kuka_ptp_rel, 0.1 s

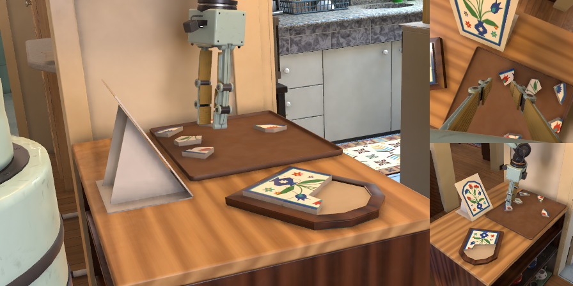R joints -57 62 73 6 52 37, 507 778 97, -15 -6 -99, -27 96 -2, 56. Torso joints 180. Camera 151 -516 439, 26 92 -29, 95 -29 -7

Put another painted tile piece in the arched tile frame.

PTP_REL {A1 -1.20, A2 1.00, A3 -2.17, A4 -1.08, A5 -0.15, A6 7.15}
